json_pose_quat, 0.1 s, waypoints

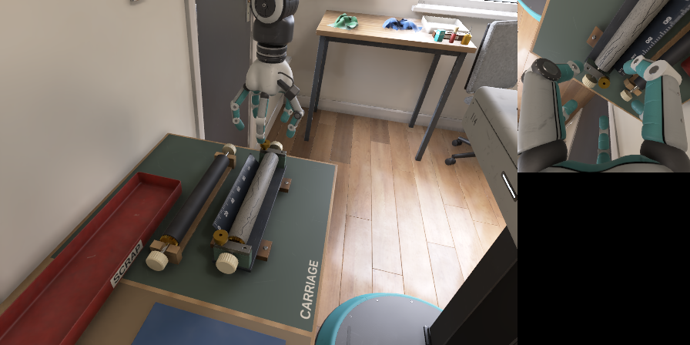R 539 -118 130, 0 0 -100, 97 -26 0, 100, tips 0 -59 146, 56 -18 147, 35 47 147, -33 46 147, -53 -17 146. Base. Camera 395 515 495, 19 -77 -61, -96 -27 4
{"arm": {"position": [0.539, -0.118, 0.130], "rotation": [0.000, -0.794, -0.608, 0.000], "gripper": 0.100, "thumb": [0.000, -0.059, 0.146], "index": [0.056, -0.018, 0.147], "middle": [0.035, 0.047, 0.147], "ring": [-0.033, 0.046, 0.147], "little": [-0.053, -0.017, 0.146]}, "base": [0.000, 0.000, 0.000]}

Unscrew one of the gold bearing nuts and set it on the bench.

{"arm": {"position": [0.539, -0.117, 0.127], "rotation": [0.000, -0.938, -0.346, 0.000], "gripper": 0.085, "thumb": [0.000, -0.050, 0.146], "index": [0.048, -0.015, 0.147], "middle": [0.030, 0.041, 0.147], "ring": [-0.028, 0.039, 0.147], "little": [-0.047, -0.015, 0.146]}}
